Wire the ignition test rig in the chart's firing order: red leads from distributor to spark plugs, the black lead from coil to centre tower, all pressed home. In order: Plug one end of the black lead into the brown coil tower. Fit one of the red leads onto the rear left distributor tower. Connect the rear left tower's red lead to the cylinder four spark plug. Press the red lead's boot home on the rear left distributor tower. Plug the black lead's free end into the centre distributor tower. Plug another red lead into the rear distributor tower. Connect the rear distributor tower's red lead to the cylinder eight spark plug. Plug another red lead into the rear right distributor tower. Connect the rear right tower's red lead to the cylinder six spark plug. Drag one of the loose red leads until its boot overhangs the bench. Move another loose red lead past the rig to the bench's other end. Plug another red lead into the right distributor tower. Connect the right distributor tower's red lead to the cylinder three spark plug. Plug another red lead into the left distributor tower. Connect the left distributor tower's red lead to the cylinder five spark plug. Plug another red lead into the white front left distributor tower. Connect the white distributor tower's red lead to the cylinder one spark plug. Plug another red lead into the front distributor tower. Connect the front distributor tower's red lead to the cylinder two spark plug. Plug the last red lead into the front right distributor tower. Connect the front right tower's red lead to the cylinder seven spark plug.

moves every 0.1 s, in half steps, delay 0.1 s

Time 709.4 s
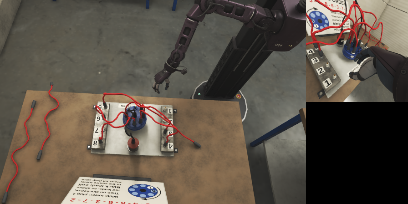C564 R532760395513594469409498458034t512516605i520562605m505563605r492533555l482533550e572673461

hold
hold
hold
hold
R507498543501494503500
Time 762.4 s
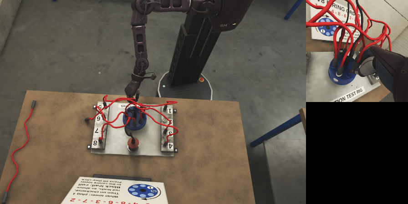C564 R497764378519593469433489427009t510531604i517552608m503553609r492533555l482533550e501682459

hold
hold
R502500501
hold
hold
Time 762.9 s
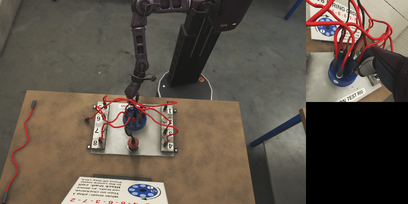C564 R497765377518593469433489427009t510531604i517552608m503553609r492533555l482533550e501683459

hold
hold
R504512502494500499500
R507526503488500497500
R507528503488500497500
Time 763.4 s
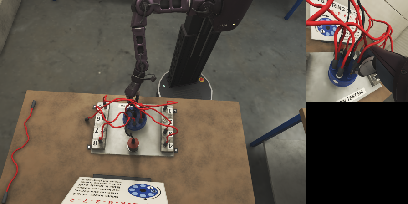C564 R497767377519592467433487427009t510531604i517552608m503553609r492533555l482533550e500685459

R505520502
R504510502
R502504501
R502502501
R501502498
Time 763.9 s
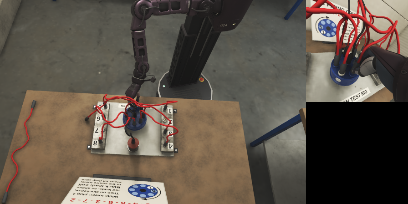C564 R497770378520591463433485427009t510531604i517552608m503554609r492533555l482533550e500688459

hold
hold
hold
R503502499499500502500
R504504500
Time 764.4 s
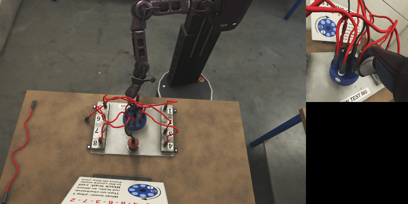C564 R497771377520591463433485428009t510531604i517552608m503554609r492533555l482533550e500688459

R504512500501500503500
R504520500
R505526498
R505528498
R504526500
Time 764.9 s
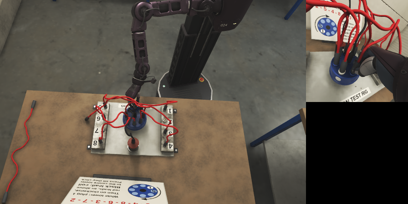C564 R498773377518591463433484428010t510531604i517553608m503554609r492533555l482533550e500690458

hold
hold
hold
R504508500
R502500501
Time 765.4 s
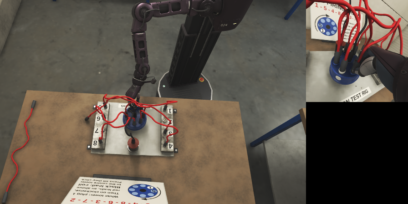C564 R498774378518591463433483428010t510531604i518553608m503554609r492533555l482533550e500691458

R502496501
R502494501
hold
hold
Rt502504498i502495497m502496495
R500494504t503482500i503511497m501509494
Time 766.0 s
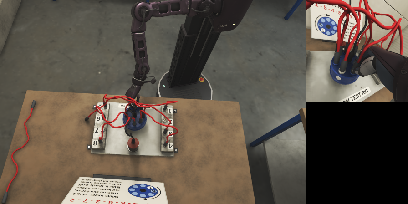C564 R498773378519591464433485427010t510532604i517553608m503554610r492533555l482533550e500690458

R480474524502502505500t504480500i503513497m502510494
R460450550505504509500t503481499i502513496m502510495
R451446570507504510500t500495500i501505498m501503500
R453454575507504510500t499502500i499499501m500499502
R460464570i499497502e500456553
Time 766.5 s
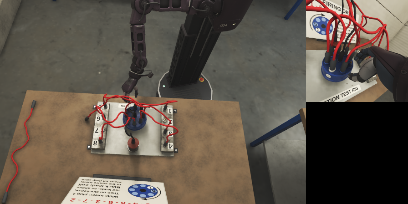C564 R489765388513593466432483428040t514513604i521566603m506564603r492533555l482533550e500677465

R471472555503502503500e498478554
R484482535e497492540
R492492518e498498523
R498500504e498506510
Re498508504
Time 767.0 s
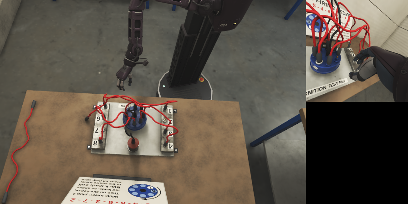C564 R483760398510594467432483429034t513516604i520563605m505562605r492533555l482533550e500674474

hold
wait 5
R503500499
hold
hold
hold
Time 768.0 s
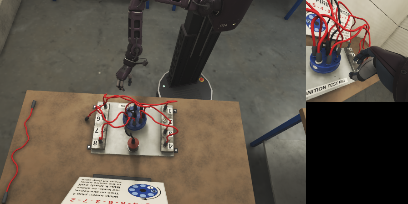C564 R483760398510594467432483429034t513516604i520563605m505562605r492533555l482533550e500674474

R502494514
R503488532
R504482550e502488549
R504480559e504488559
R503478565
R503478565
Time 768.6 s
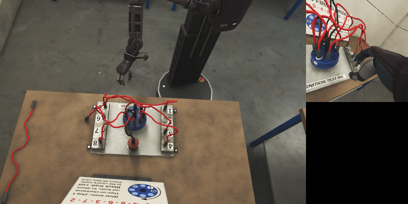C564 R483757408510594467432483429034t513516604i520563605m505562605r492533555l482533550e501670486

R504484546
hold
hold
hold
hold
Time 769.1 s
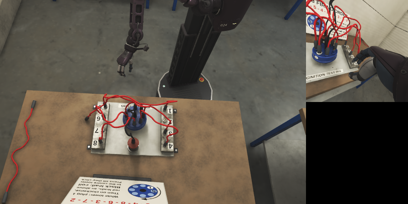C564 R483754415510594467432483429034t513516604i520563605m505562605r492533555l482533550e502669491

hold
hold
B500496500
B501488500
B503479501
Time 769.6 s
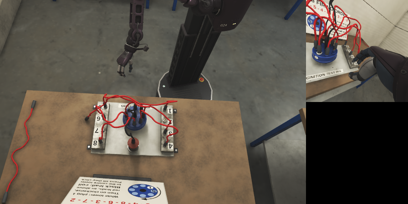C564 R483754415510594467432483429034t513516604i520563605m505562605r492533555l482533550e500669491

B504471501
B504463501
B505456501
B506451501
B506447501
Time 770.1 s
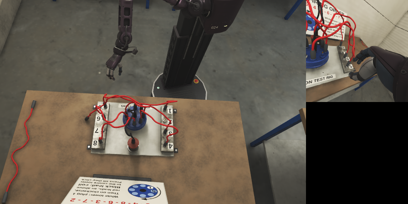C564 R468754409510594467432483429034t513516604i520563605m505562605r492533555l482533550e486669485

B506445501
B506444501
B506443501
B506445502
B506447502
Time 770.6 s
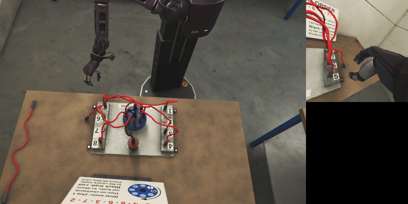C564 R438755397510594467432483429034t513516604i520563605m505562605r492533555l482533550e453669472

B506452501
B505457501
B504464501
B503471501
B502479500
